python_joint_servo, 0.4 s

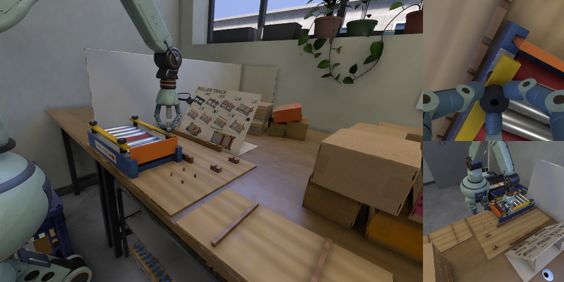R joints -5 28 106 -1 38 -171, 461 39 884, -1 0 -100, -100 6 1, 24, tips 0 -19 146, 17 10 146, -18 11 146. Torso joints 263. Base. Camera 15 -581 1108, 71 62 -34, 67 -74 6
arm.servo_j([-0.082, 0.489, 1.849, -0.024, 0.668, -2.983])
arm.gripper.move(0.024)
arm.move_thumb(0.000, -0.019, 0.146)
arm.move_index(0.017, 0.010, 0.146)
arm.move_middle(-0.018, 0.011, 0.146)
torso.move(0.263)
base.move(0.000, 0.000, 0.000)

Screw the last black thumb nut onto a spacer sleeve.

arm.servo_j([-0.091, 0.488, 1.851, -0.027, 0.665, -2.971])
arm.gripper.move(0.008)
arm.move_thumb(0.000, -0.011, 0.142)
arm.move_index(0.004, 0.002, 0.140)
arm.move_middle(-0.006, 0.004, 0.141)
